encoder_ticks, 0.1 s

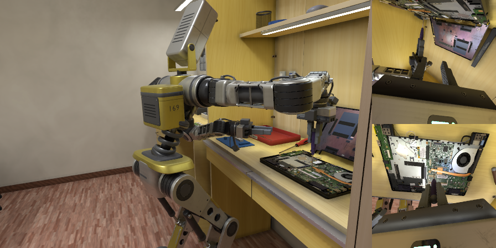R joints 84 103 -80 121 94 -93 -161, 280 -445 132, 0 0 -100, -1 -100 0, 13. L joints 32 -3 -89 109 -34 -42 62, 260 -274 140, 46 -89 0, 89 46 0, 36. Torso joints 310. Base. Camera -572 -837 399, 58 78 -22, 80 -60 -5
3007,3223,1140,3428,3114,986,213,13,2416,2013,1033,3283,1663,1569,2749,36,310,0,0,2048

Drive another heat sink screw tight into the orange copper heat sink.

3006,3222,1141,3429,3114,986,211,0,2416,2013,1033,3283,1663,1569,2749,36,310,0,0,2048
